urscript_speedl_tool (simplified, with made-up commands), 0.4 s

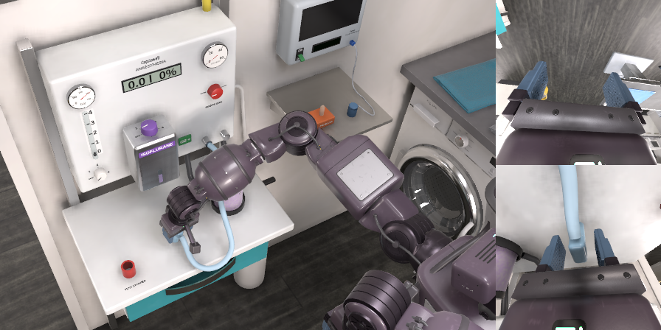R -147 1306 896, -17 97 15, -79 -4 -62, 50. L 199 838 347, 0 100 0, 50 0 -87, 94. Camera 1364, 3 75 66, 100 -4 0

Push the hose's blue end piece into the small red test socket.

right: speedl(in_tool([0.001, 0.000, 0.000, 0.00, 0.00, 0.00]), a=5)
right: rq_move(228)
left: speedl(in_tool([0.000, 0.000, 0.000, 0.00, 0.00, 0.00]), a=5)
left: rq_move(0)
